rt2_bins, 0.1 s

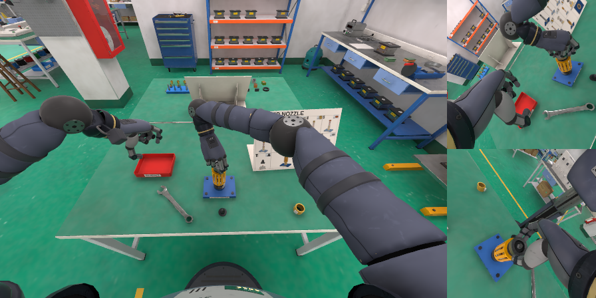R 496 21 186, 0 -1 -100, -88 -47 0, 41, tips 15 18 124, 24 75 125, 6 73 125, -10 43 56, -22 41 51. L 466 240 309, 0 0 -100, -87 49 0, 38, tips 15 -10 114, 15 -83 115, 7 -44 74, -10 -40 66, -21 -39 60. Base. Head 0 48. Camera 128 2 685, 67 0 -74, 0 -100 0

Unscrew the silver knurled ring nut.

0 128 128 128 128 128 129 136 128 127 128 128 129 128 128 129 128 128 128 128 128 128 128 128 128 128 128 128 128 153 128 128 128 128 128 128 128 128 128 128 128 128 128 128 128 128 128 128 128 128
